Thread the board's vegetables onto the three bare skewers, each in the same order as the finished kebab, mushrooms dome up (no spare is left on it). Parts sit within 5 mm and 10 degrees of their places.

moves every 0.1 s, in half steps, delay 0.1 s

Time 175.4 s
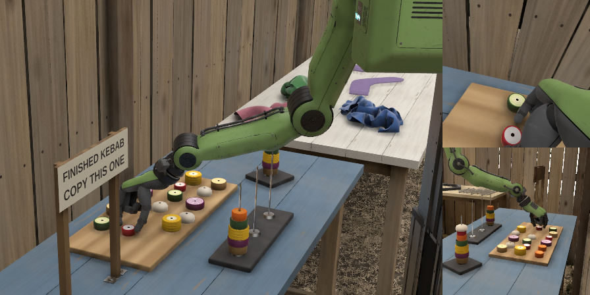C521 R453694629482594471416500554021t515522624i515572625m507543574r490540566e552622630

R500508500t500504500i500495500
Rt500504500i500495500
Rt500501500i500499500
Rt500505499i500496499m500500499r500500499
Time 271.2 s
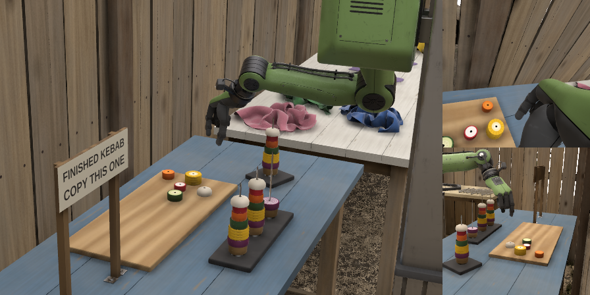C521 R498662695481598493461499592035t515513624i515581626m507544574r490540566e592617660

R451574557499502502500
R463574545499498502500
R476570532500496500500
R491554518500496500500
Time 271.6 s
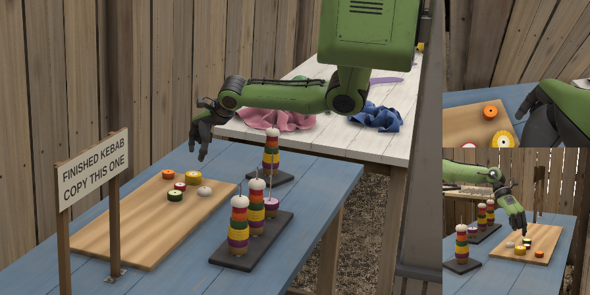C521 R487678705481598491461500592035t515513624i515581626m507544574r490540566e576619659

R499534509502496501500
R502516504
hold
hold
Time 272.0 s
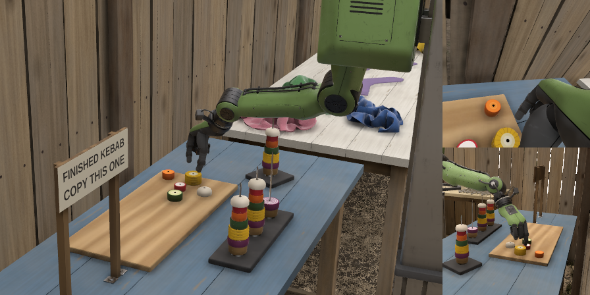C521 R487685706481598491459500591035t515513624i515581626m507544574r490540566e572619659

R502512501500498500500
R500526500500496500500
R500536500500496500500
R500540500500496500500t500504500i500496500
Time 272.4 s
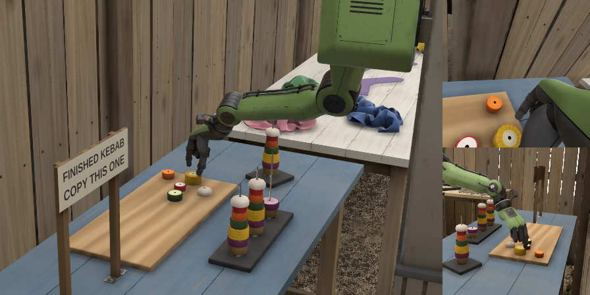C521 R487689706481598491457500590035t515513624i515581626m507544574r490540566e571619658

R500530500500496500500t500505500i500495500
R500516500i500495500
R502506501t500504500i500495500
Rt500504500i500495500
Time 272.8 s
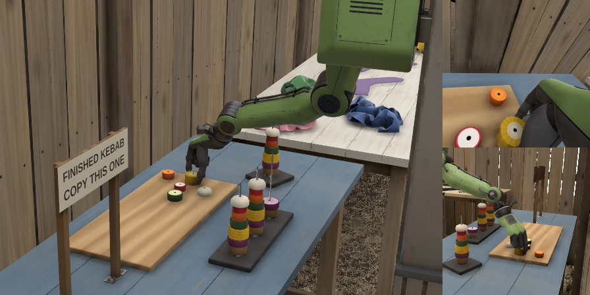C521 R487694706481598491455500589028t515517625i515576626m507544574r490540566e568619657

Rt500501500i500498500
Rt500506499i500494499m500500498r500500499
R500498500t501509498i501492498m500500497r500500497
R500486500500502500500m500500497
R502468497500504500500t501510499i501491499m500500497r500500497
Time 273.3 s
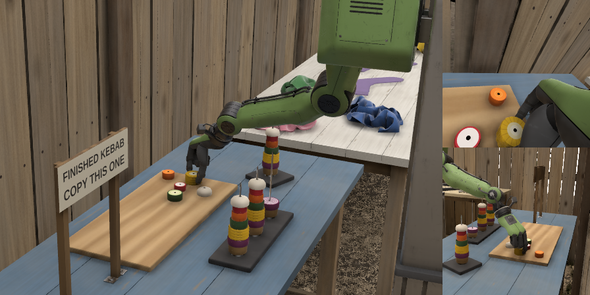C521 R487694707482598491455500589025t515519624i515573625m507544572r490540564e568619657

R515448483m500500497r500500497
R532434468m500500497
R547430454502498501500t500508499i501490498m500500497r500500497
R556430443502496501500
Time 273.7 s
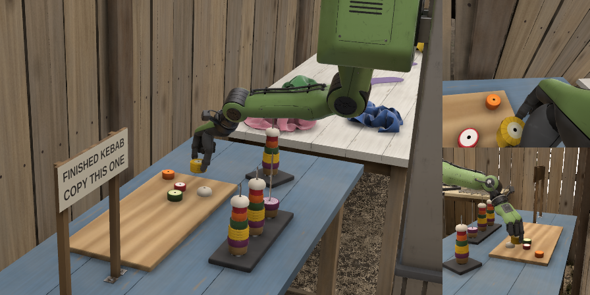C521 R491682702481598492457499590024t515519624i515573626m507544568r490540561e577619658

R559434438503494499500m500500497r500501497
R560438436503490499500
R563442433502488501500i501492499m500500497r500501498
R564444431502486501500
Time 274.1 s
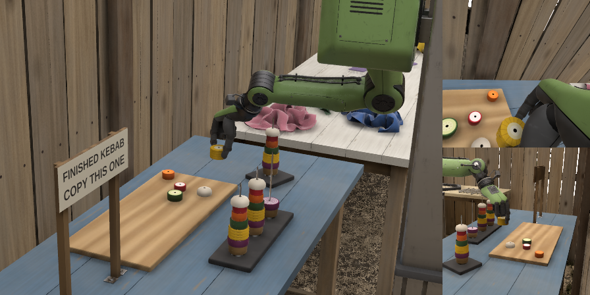C521 R505668690482598493452498587025t515519624i515573625m507544565r490541557e597616658

R564446431502482501500
R566450431502478501500m500501499r500501499
R566454430500474500500
R566456430498472499500
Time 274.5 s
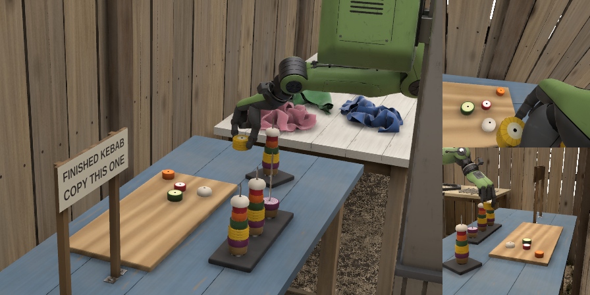C521 R519656675482598491440496580025t514519624i516573626m507545563r490542556e615607661

R564464434497472498500
R558472440493474496500
R544486455495478497500
R530498471497480498500t502509498r500501500
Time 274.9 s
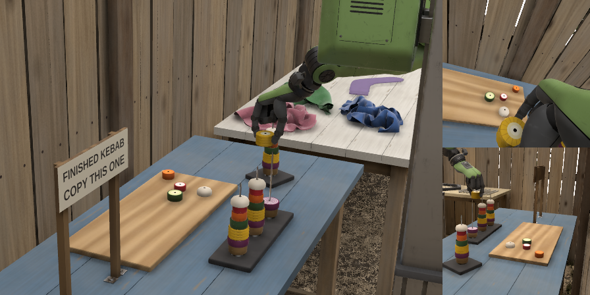C521 R532648662486598486425499566025t514519624i516573626m507545563r490543556e629591668

R517510484498486499500
R509514494
R504510498
hold
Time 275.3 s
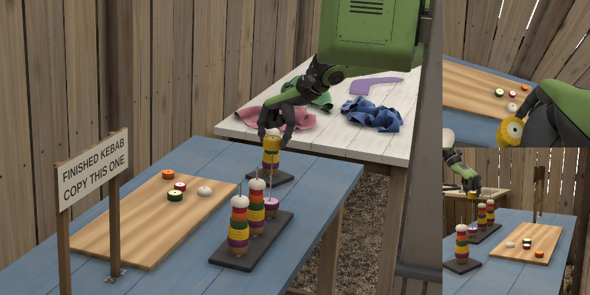C521 R535650659488598484420500560025t515519624i516573626m507545563r490543556e632587670

hold
R500500500
hold
R502504501
R502508501
R501510498
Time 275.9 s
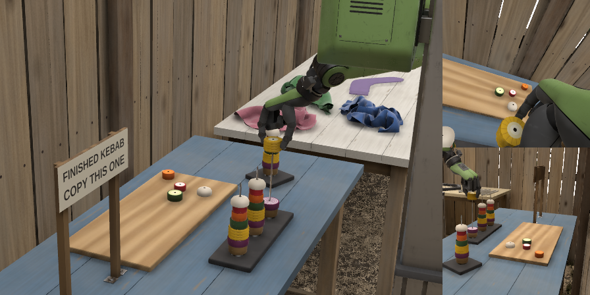C521 R535651659488598484420500560025t515519624i516573626m507545563r490543556e632587669

R500512500500502500500
R500518500
R500528500499504502500
R500548500495508504500
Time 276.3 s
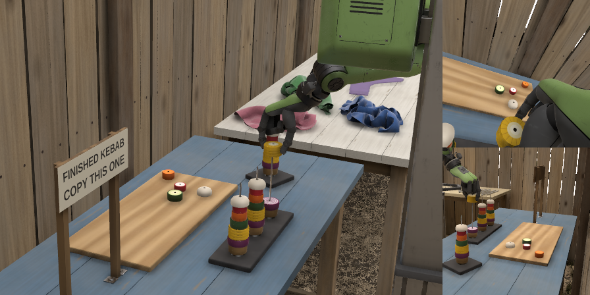C521 R536655659487598484421500561025t515519624i516573626m507545563r490543556e633590665

R502570501491512506500
R503586502488516512500
R503592502486516515500
R502584501491514511500
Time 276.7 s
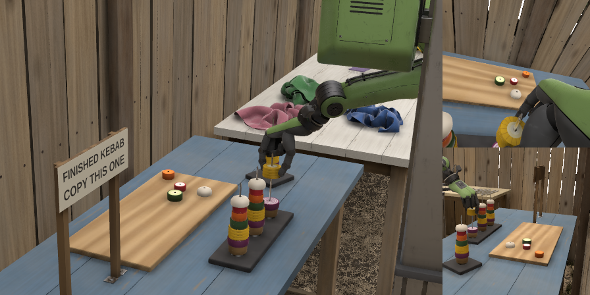C521 R536671659479595478427500568025t515519624i516573626m507545563r490543556e633597653

R500568500496508502500t500506500i500493499
R497546501500504500500t500502500i500497500
R500524500t500499500i500501500
R500510500t500498500i500502500
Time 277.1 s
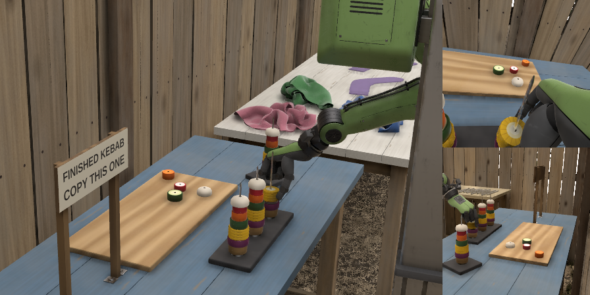C521 R536683659475594476431500572026t515519624i515574626m507545563r490543556e630605643

Rt500497500i500503500
Rt500496500i500504500
Rt500496500i500505500m500499505r500498504
Rm500500506r500497506
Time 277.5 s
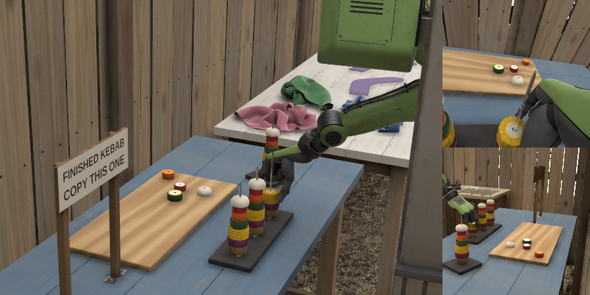C521 R536684659475594476431500572032t515515624i515578626m507545563r490543556e629605642

R500496500t500499500m500500506r500497507
R500482500m500500506r500499506
R500464500501498498500
R500436500502494497500m500499504r500500502
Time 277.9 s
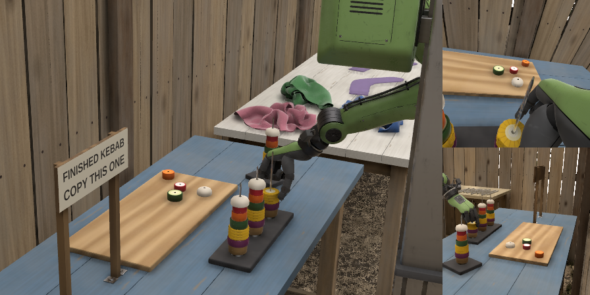C521 R536682659475594476430500572034t515513624i515581626m507544572r490540564e630604643

R498414499506490494500t500501500i500499499r500500501
R497406498512484488500t500506500i500495499m499500500
R494406499516484486500t500501500i500499500m499500500
R486410501511492490500t500505500i500496500m500500499
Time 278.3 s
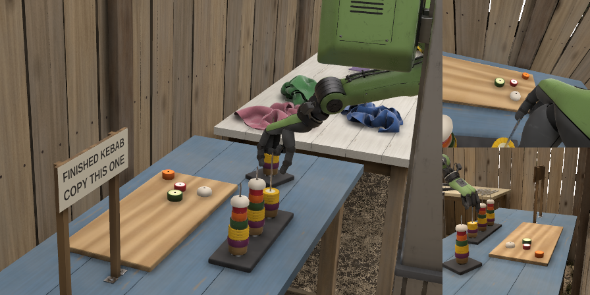C521 R535663659484597481424500565030t515516624i515578625m506544574r490540566e633597654

R475420506507504497500t500499500i500500501m500500501
R456446515503518502500
R435476521503524502500t500499500i500501500
R417504524504522500500
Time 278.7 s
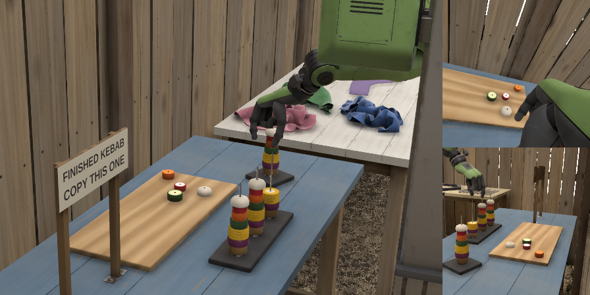C521 R528649662484598486429498570030t515516624i515578626m506544574r490540566e629595663

R408524528501516498500
R406538531498510499500
R409544533
R416550533498502499500
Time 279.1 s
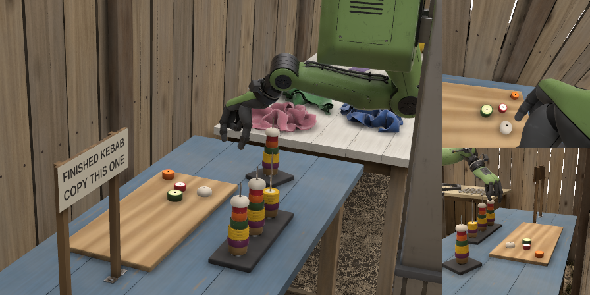C521 R509655668484598489437498577030t515516624i515578625m506544575r490540566e609616649

R420554531
R421558529499498502500
R424562528
R428566529500498500500
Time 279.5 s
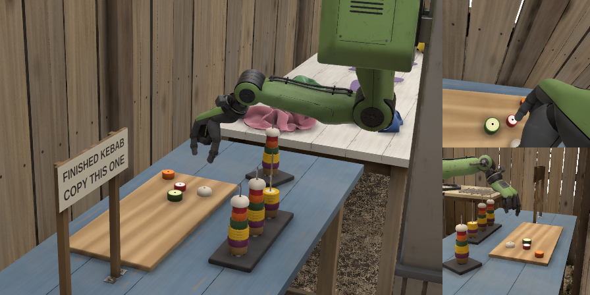C521 R491668674484598487436500577030t515516624i515578625m506544575r490540566e589623645

R435566526500498500500
R449562522500496500500
R464554516
R483538508
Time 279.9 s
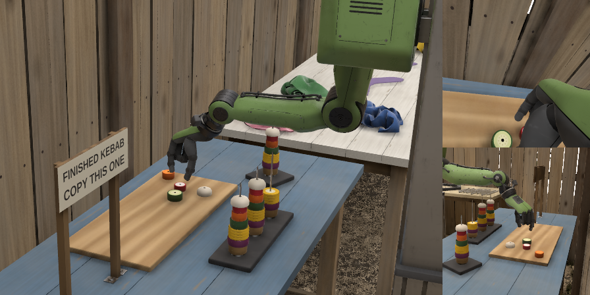C521 R478682678485598486434501576030t515516624i515578625m506544575r490540566e573624644

R495524504
R501510503502500501500
hold
R502500501500500500500
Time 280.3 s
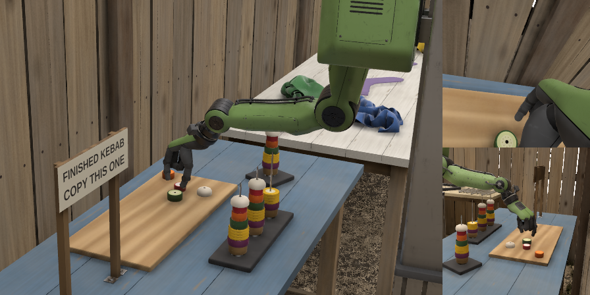C521 R476686679485598486434500575030t515516624i515578625m506544575r490540566e569624644

hold
R501504498
R500516500
R498528499500498500500
R498536499
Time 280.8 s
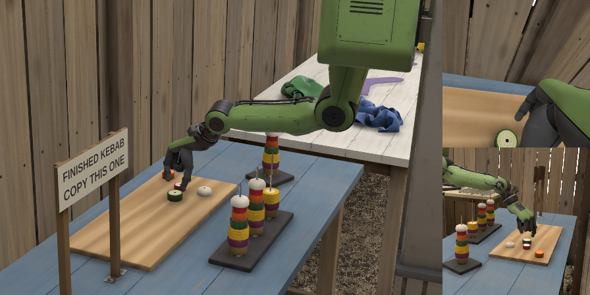C521 R476688679485598486434500575030t515516624i515578625m506544575r490540566e568624644

R500538500500498500500t500505500i500495500
R500526500
R500514500t500505500i500495500
Rt500504500i500495500
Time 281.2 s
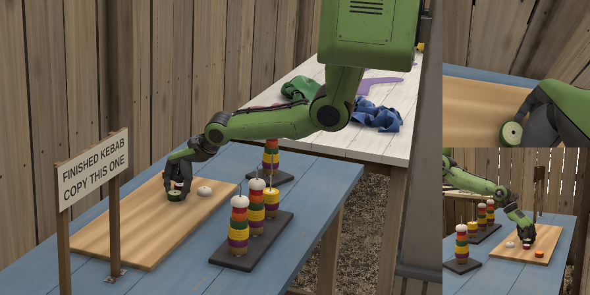C521 R476695679485598486433500574025t515519624i515574626m506544575r490540566e566624644

Rt500504500i500495500
Rt500501500i500498500
Rt500505499i500495499m500500499r500500499
R500496500t501508498i501491498m500500497r500500497
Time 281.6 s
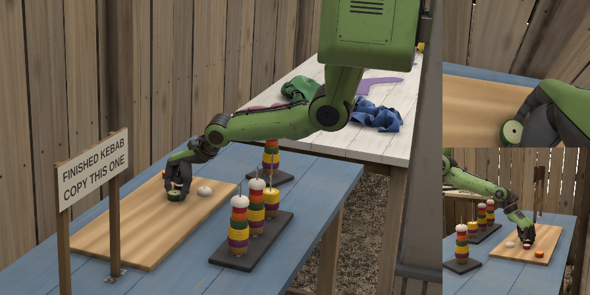C521 R476696679485598486433500574022t515521625i515572626m506544574r490540566e565623644

R500484500
R507466497t501509498i501490498m500500497r500500497
R524446491502502501500m500500497r500500497
R542432486m500500497
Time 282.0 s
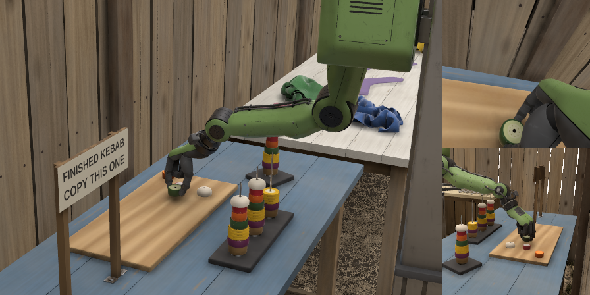C521 R477690678485598486433500574020t515523624i515570625m506544571r490540562e567624644

R560428478500502500500m500500497r500501497
R571430473500502500500
R576434472500502500500i501491498m500500497r500501497
R577438470
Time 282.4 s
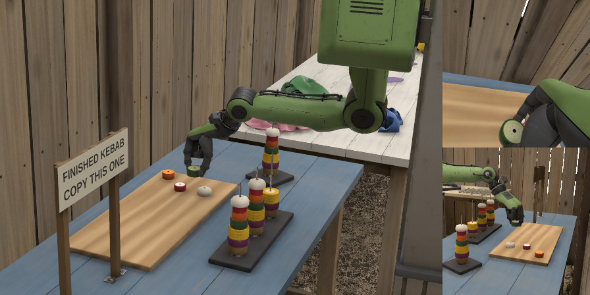C521 R491675674484598487435499576019t515523624i515570625m506544567r490541559e584624644

R579440471501500498500m500500497r500501498
R582442470503498499500
R583446469502496501500t500509499m500501498r500501499
R585448468500494500500
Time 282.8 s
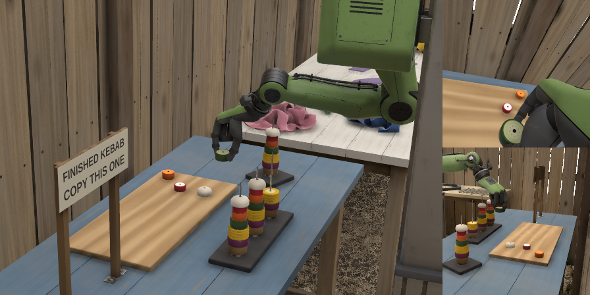C521 R508662668484598489434498575019t515523624i515570625m506544564r490542556e604619646

R585452468500492500500
R583458472497488501500
R575466473496484500500
R561478477497482498500
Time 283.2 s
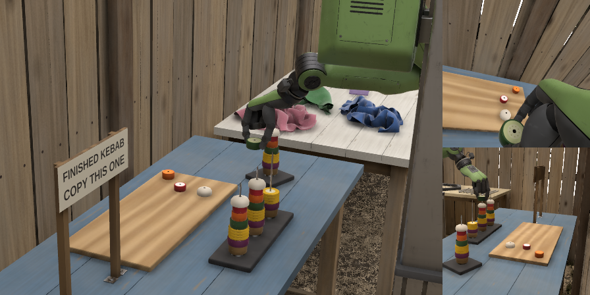C521 R527651662484598487429498570020t515523624i515570625m506545563r490543556e624604656

R544492482497482498500
R528502489498484499500
R515510495500490500500
R507514497500496500500
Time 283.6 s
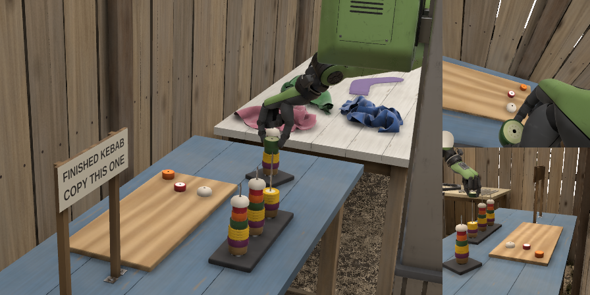C521 R535650659487598484421500561020t515523624i515570625m506545563r490543556e631588669

R504510498
hold
hold
R499504502
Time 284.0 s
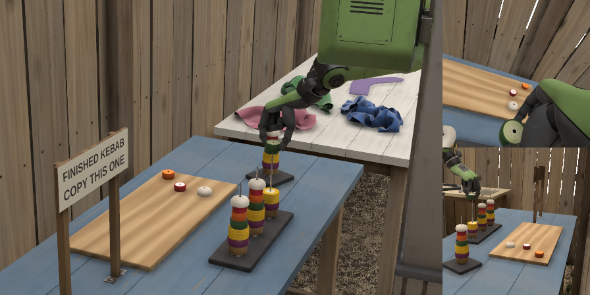C521 R535652659487598483420500560020t515523624i515570625m506545563r490543556e632588668

R501506503
R500508500500502500500
R500510500
R500514500500502500500
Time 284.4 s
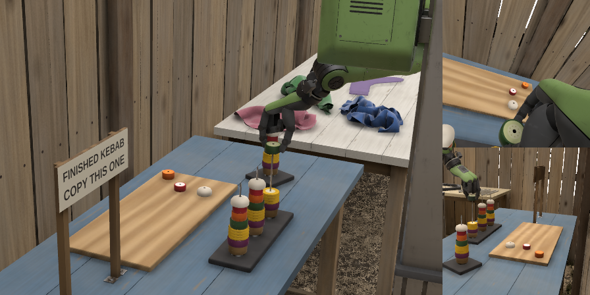C521 R535653659487598483421500561020t515523624i515570625m506545563r490543556e633589666

R500522500500502500500
R500538500499504502500
R499554502495508504500
R502568501489512510500
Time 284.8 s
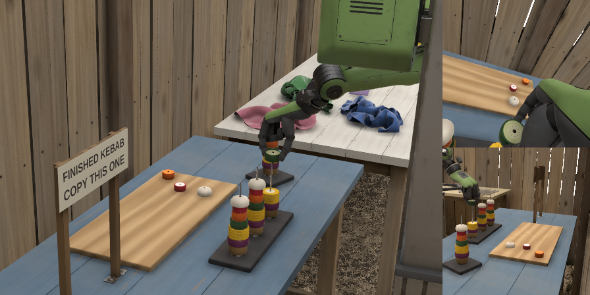C521 R535660659486598483422500563020t515523624i515570625m506545563r490543556e633593660

R503574502484516514500
R502568501488514512500
R500556500494508506500t501507499i500494499
R500536500499504502500t500502500i500498500
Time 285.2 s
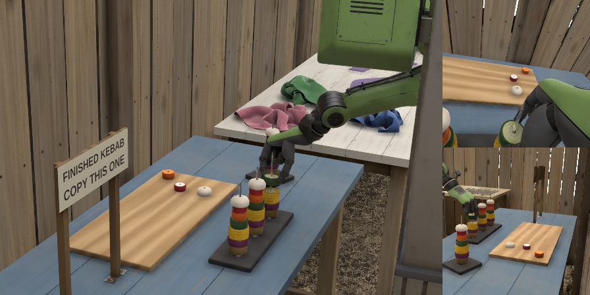C521 R536675659476594476429500570020t515523624i515570625m506545563r490543556e633600649

R499520502500502500500t500499500i500501500
Rt500498500i501502500
R500502500t500497500i500503500
Rt500496500i500504500
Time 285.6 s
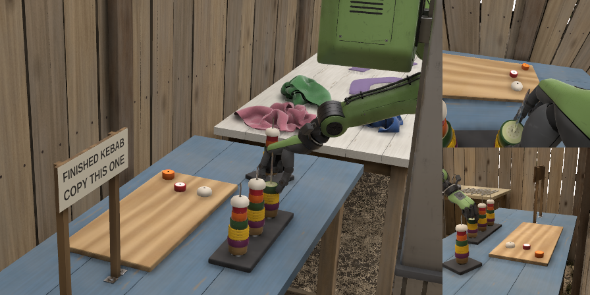C521 R536679659476594476430500571023t515520625i515572625m506545563r490543556e631602646

Rt500495500i500505500m500499505r500498504
Rt500497500m500500506r500499505
Ri500502500m500500506r500499505
R500498500m500500506r500499506
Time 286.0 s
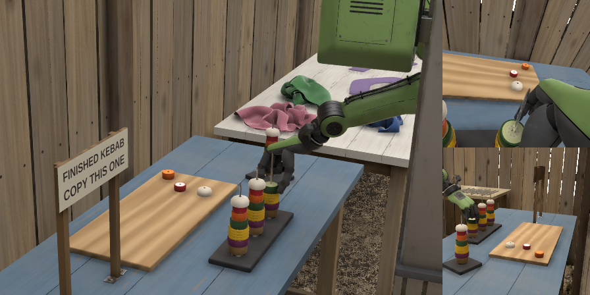C521 R536679659476594476430500571030t514516625i515577625m506544568r490541560e631603645

R500486500m500499505r500499505
R500468500500498500500
R498442499506492494500
R497418498512484488500t501503500i500497500r500500501
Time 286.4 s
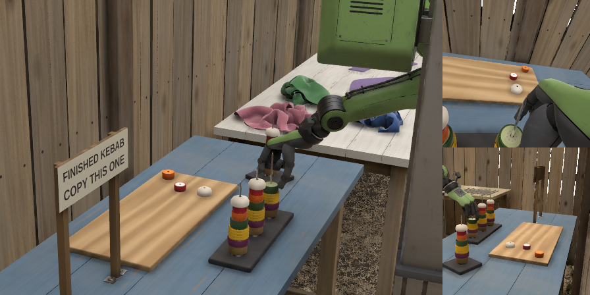C521 R536674659477594476429500570030t514516625i515577625m506543574r490540565e632601648

R493402500515484488500t501505499i500496499r501500500
R490396505511490490500t501503500i500498500r500500501
R475404518507504497500t500504500i500497500r500500499
R458416533505514503500t500499500i500500501r499500500
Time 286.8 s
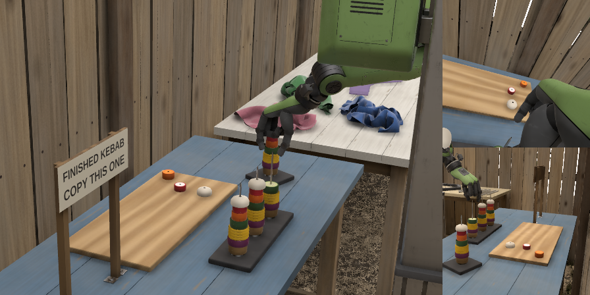C521 R534653660486598483423500564025t515520624i515575625m506543574r490540566e632591664

R448436543506522509500t500499500
R445454544506528509500i500501500
R455472535505532503500
R464482527504532498500
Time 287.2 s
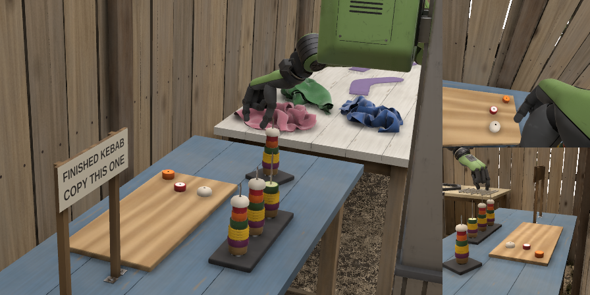C521 R523640670479597491436493576025t515519624i515575626m506543574r489540566e623591674

R452486536503532495500r501500500
R432486552500532496500
R418494565499528497500
R415502570499520497500
